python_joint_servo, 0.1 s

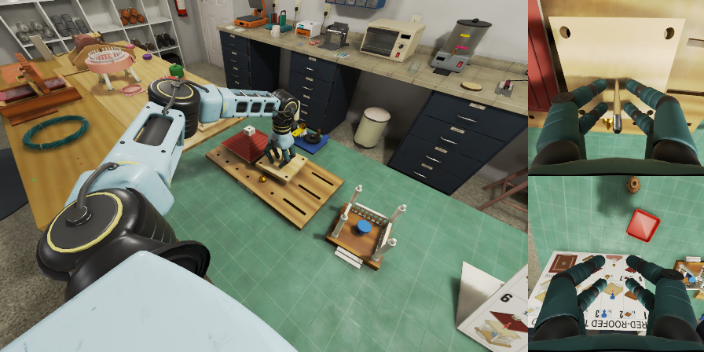R joints 146 80 -121 112 -72 109 114, 379 -368 320, 0 0 -100, -17 99 0, 26, tips 19 -22 131, 19 21 131, -19 22 131, -19 -21 131. L joints 94 53 -112 70 -81 73 -70, 549 389 76, 0 0 -100, 9 -100 0, 22, tips 18 20 131, 19 -19 131, -19 -19 131, -19 19 131. Torso joints 751. Base. Camera 111 54 590, 49 46 -74, 68 -73 0
right.servo_j([2.553, 1.388, -2.109, 1.958, -1.248, 1.904, 1.982])
right.gripper.move(0.026)
right.move_thumb(0.019, -0.022, 0.131)
right.move_index(0.019, 0.021, 0.131)
right.move_middle(-0.019, 0.022, 0.131)
right.move_ring(-0.019, -0.021, 0.131)
left.servo_j([1.633, 0.922, -1.947, 1.214, -1.416, 1.277, -1.216])
left.gripper.move(0.022)
left.move_thumb(0.018, 0.020, 0.131)
left.move_index(0.019, -0.019, 0.131)
left.move_middle(-0.019, -0.019, 0.131)
left.move_ring(-0.019, 0.019, 0.131)
torso.move(0.751)
base.move(0.000, 0.000, 0.000)

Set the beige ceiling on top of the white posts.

right.move_middle(-0.019, 0.021, 0.131)
left.servo_j([1.634, 0.923, -1.948, 1.216, -1.416, 1.276, -1.215])
left.gripper.move(0.012)
left.move_thumb(0.018, 0.015, 0.131)
left.move_index(0.019, -0.013, 0.131)
left.move_middle(-0.019, -0.014, 0.131)
left.move_ring(-0.019, 0.014, 0.131)
